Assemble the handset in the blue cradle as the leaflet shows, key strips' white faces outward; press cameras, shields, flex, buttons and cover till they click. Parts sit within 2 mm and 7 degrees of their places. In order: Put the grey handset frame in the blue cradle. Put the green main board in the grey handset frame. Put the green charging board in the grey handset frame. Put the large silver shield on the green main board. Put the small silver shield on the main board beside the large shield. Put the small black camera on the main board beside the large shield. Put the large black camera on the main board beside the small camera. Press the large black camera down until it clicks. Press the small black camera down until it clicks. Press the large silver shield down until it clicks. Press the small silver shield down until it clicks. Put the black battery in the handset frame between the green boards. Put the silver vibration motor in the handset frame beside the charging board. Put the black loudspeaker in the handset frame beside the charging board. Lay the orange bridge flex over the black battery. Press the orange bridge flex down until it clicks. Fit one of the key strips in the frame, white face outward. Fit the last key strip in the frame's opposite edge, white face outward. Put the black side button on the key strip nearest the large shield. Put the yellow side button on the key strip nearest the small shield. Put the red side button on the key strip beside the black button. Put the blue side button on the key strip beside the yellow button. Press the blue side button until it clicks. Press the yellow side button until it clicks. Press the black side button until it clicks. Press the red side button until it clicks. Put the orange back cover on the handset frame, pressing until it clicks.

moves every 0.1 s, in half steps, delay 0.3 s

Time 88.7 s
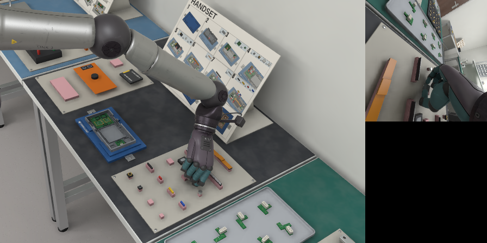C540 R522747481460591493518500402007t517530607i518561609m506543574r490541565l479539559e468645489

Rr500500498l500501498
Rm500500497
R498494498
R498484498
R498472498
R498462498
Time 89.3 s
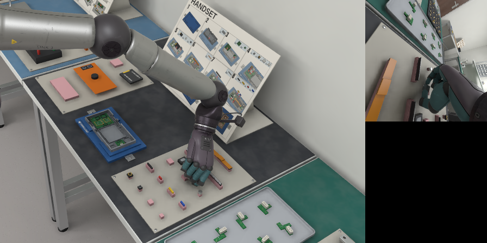C540 R522747481460591493518500402008t517529606i518560608m506543572r491541564l478540558e468645489

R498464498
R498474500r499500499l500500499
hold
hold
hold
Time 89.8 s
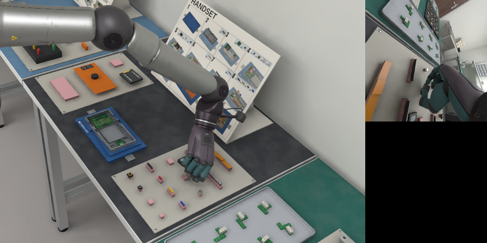C540 R522742481460591493518500402008t517529606i518560608m506543571r490541564l478540557e469638489

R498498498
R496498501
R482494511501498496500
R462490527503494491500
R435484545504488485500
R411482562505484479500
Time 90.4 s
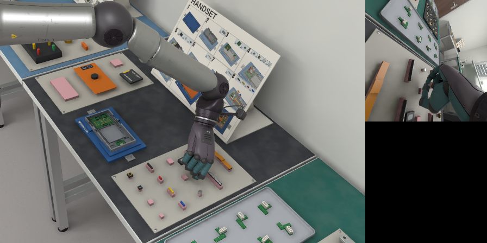C540 R521741482460592493518500402008t517529606i518560608m506543571r490541563l478540557e469637489

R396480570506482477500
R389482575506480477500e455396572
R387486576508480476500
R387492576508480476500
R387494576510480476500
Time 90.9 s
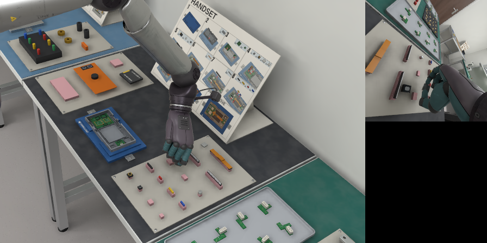C540 R506738494474596492529500404008t517529606i518560608m506543571r490541563l478540557e465615498

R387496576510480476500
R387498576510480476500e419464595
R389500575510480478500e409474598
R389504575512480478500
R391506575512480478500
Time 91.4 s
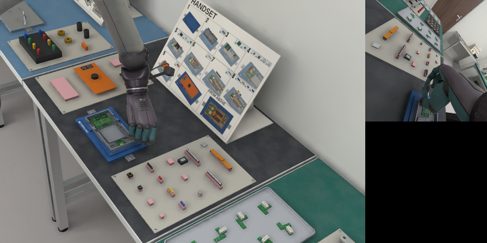C540 R484737510492600496542500409008t517529606i518560608m506543570r490541563l478540557e452603515

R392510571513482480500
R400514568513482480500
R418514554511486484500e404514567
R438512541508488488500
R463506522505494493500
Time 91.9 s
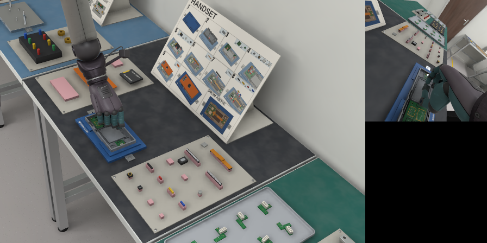C540 R465739524506600504553500415008t517529606i518560608m506543570r490541563l478540557e435601531

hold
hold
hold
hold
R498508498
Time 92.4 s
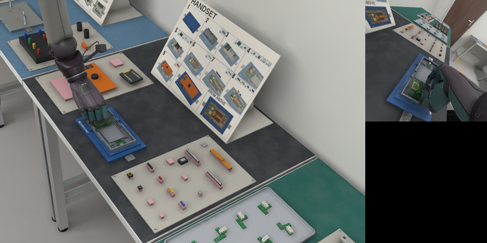C540 R455741531513599509558500419008t517529606i518560608m506543570r490541563l478540557e421603541

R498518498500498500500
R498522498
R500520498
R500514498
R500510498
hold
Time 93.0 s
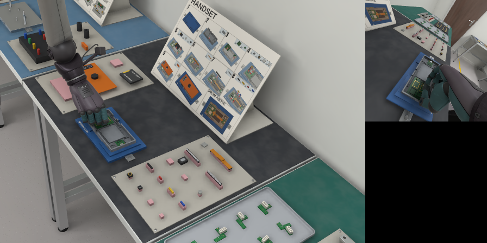C540 R455744531512599509559500419008t517529606i518560608m506543570r490541563l478540557e420606542

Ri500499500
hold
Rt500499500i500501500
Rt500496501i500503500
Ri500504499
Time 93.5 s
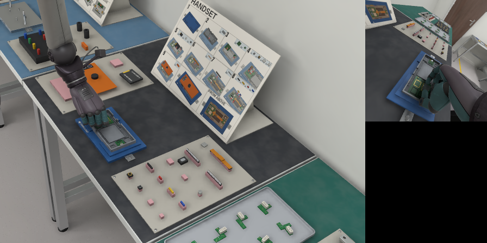C540 R455745531512599509559500419008t517529606i518560608m506543570r490541563l478540557e421607542

hold
Rt499498500
Rt499498500
R500500498t499498500
R500496498
R500490498t500498500
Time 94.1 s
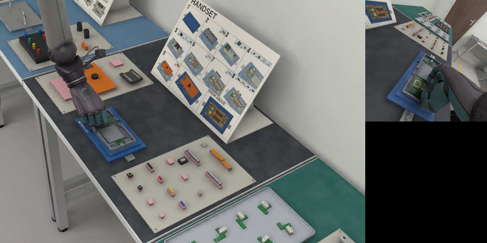C540 R455745531512599509559500419013t517526606i518564607m506543570r490541563l478540557e421607542

R500480498498500502500
R502470498497500507500t500502500i499502500m500500501r500500501l500500501
R502464498492500513500m500500502r500500502
R504462499489500518500m500500503l500500502
R502468500487500518500t501501500r500500502
R502474500490500514500l501500501
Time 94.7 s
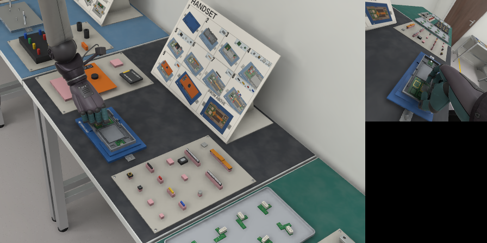C540 R454743531511599508559500419015t517525606i518565607m506543571r490540563l478540557e422605541

R500484498493500509500m500500501
Rl501499501
hold
hold
hold
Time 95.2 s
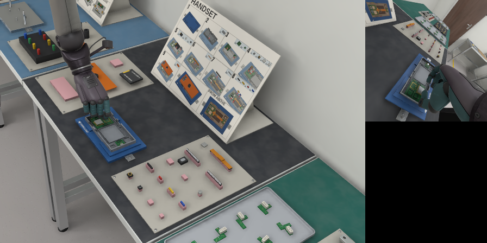C540 R455737531501600501559500419013t518527606i517567607m506543574r490540565l479540559e429599534

hold
hold
R502500498
R501500496
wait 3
R512496496500492500500t500501500
R525494494500484500500
R547490488500472500500
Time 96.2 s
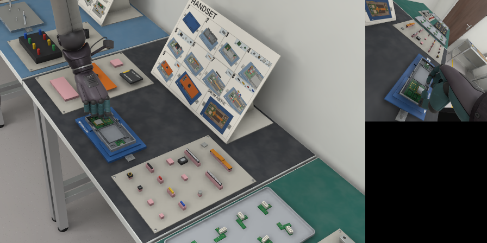C540 R455737531500600500559500419013t518527606i517567607m506543574r490540566l479539560e430599534

R560486486500462500500e495488497
R568486484500456500500
R572486484500454500500
R572488484500452500500
R574490483502452500500
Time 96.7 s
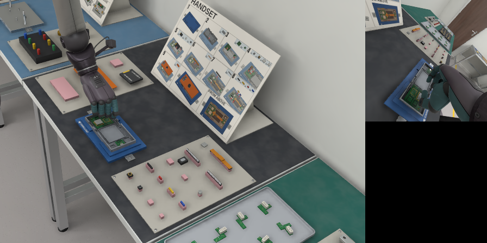C540 R462735530500600500571500430012t518528606i517567607m506543574r490540566l479539560e430597533

R574494483502452498500
R574496482500454498500
R572500482500454500500
R572500482500454500500
R574502482500452500500
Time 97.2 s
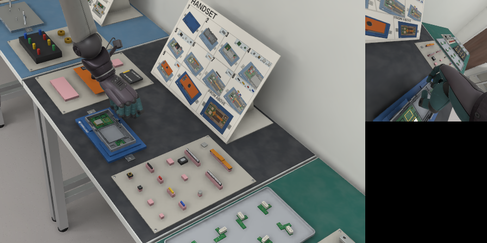C540 R478733527500600500590500457012t518528606i517567607m506543574r490540566l479539560e430597533

R574502482500452500500
R574504483502452500500
R575504485502452500500
R574506483502452500500
R575506485502452500500
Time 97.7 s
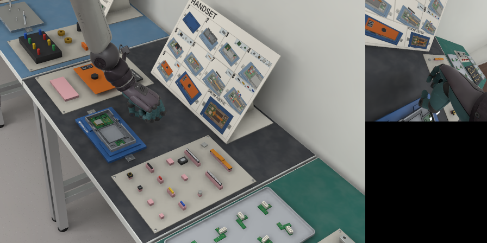C540 R492734524499600499599501488012t518528606i517567607m506543574r490540566l479539560e442598524

R574508483502452500500
R574508483502452500500
R574510483502452498500
R574512483502452498500
R574516483502452500500
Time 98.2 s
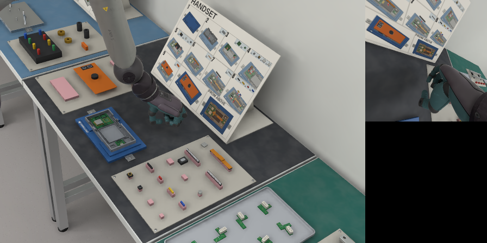C540 R507736521499600500598501522012t518528606i517567607m506543574r490540566l479539560e459600502

R575518485502452500500
R573522486502452500500
R570520484502454498500
R560516486502462498500
R548510486502472498500
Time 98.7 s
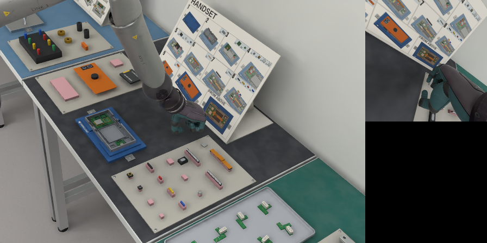C540 R522739519499600499585501553012t518528606i517567607m506543574r490540566l479539560e470610475

R529504491
hold
R504500499
hold
hold
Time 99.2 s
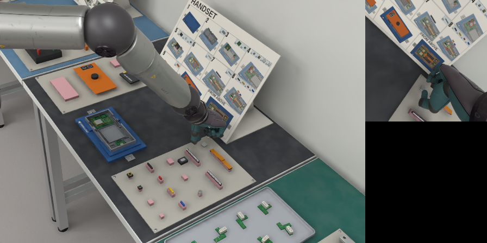C540 R533743516499600499572501570012t518528606i517567607m506543574r490540566l479539560e472624455

hold
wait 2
R496496503
hold
hold
R496498501
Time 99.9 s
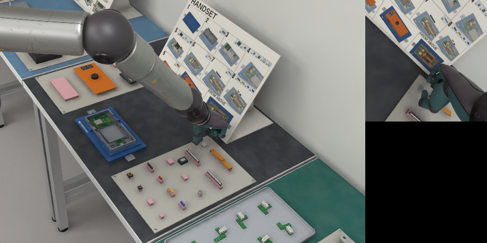C540 R533743516500600500571500570012t518528606i517567607m506543574r490540566l479539560e472625455

hold
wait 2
R500514500
R500528500500502500500
R500536500500504500500
R500532500
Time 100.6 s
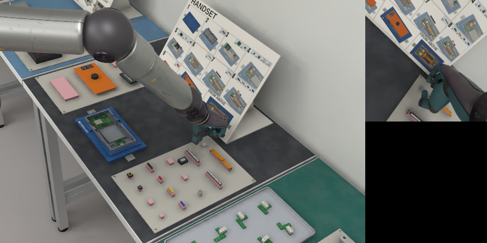C540 R533743516500600500571500570012t518528606i517567607m506543574r490540566l479539560e472625455

R498522500
hold
hold
hold
Rt500504500i501495500
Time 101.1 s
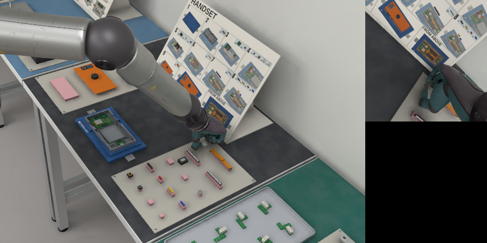C540 R533749517499600500573500569012t518528606i517567607m506543574r490540566l479539560e472630457

hold
Rt500504500
Ri500495500
hold
Rt500502500i500495500
Rt500503500i501495500
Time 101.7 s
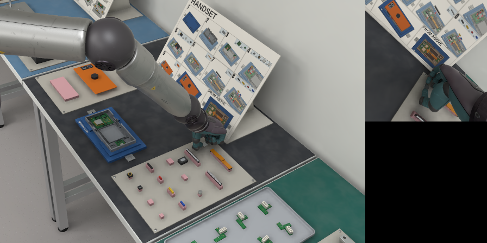C540 R533749517500600500573500569006t518532606i518562607m506543574r490540566l479539560e472630457

Rt500499499i500499499l500500499
Rm500500499r500500499
Rm500500498r500500498l500501498
R498496500t500502500i500499500
R498488500m500500498
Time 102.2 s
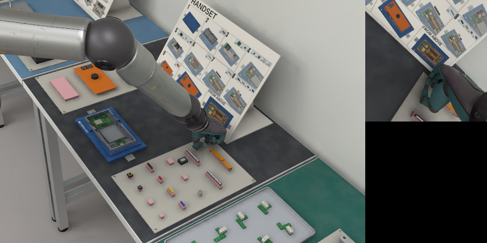C540 R533749517500600500573500569004t518532606i518558608m506543574r490540566l479539559e472630457

R498478500
R500466500
R500460500i500498499
R498468498r500500499
hold
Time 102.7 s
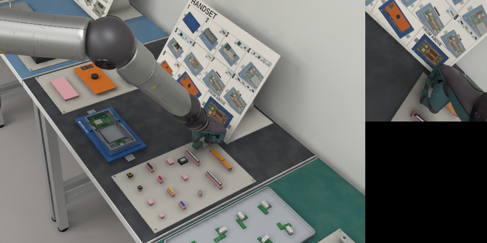C540 R533747517500600500573500569003t518533607i518558608m506543571r490540564l478540558e472628457

hold
hold
hold
R487496506500506500500
R473494509500516500500
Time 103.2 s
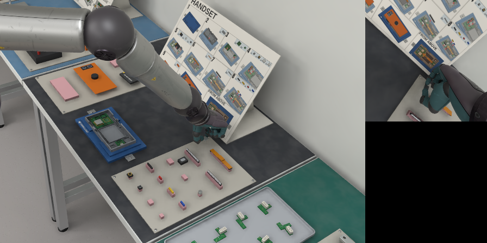C540 R533743516500600500573500569003t518533607i518558608m506543571r490540563l478540557e472624457

R454490514500528500500
R441486514500538500500
R434484515500544500500
R433482513500548498500
R433484513498548498500
R433486513498548498500
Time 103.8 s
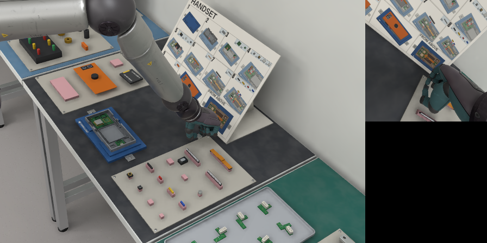C540 R526742519499600501582501557003t518533607i518558608m506543571r490540563l478540557e470612476

R432490516498548498500
R430492516498548498500
R428494516498548500500
R428494516498548500500
R428496516500548500500
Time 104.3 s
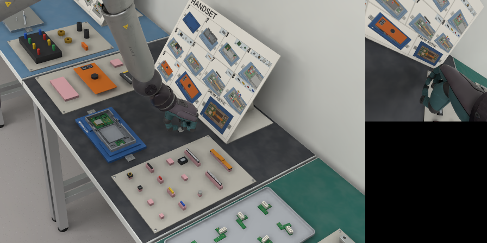C540 R512739522500600501596500527003t518533607i518558608m506543571r490540563l478540557e458604505

R428496516500548500500
R428498516498548500500
R427502512498548500500e336548635
R431504512498544500500e291588643
R439506510500540502500e247642634
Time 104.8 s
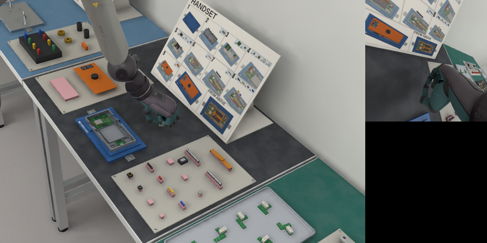C540 R498738525500600501600500494003t518533607i518558608m506543571r490540563l478540557e439604529

R446498517502536500500
R446492527502536498500e248688555
R440492528502540498500e290662515
R434498519498544498500e338628491
R432500516500548498500e383586481
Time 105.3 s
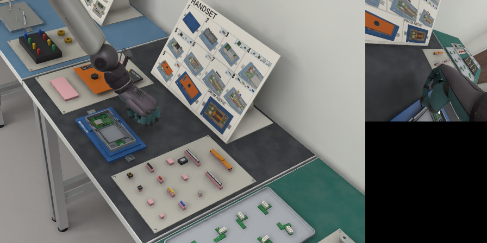C540 R485739528499600501593501464003t518533607i518558608m506543571r490540563l478540557e395628552

R431504514500548500500e415560480
R431508514500548500500e432542481
R431508514500546500500e446534483
R437508513498544500500
R447508511498536500500
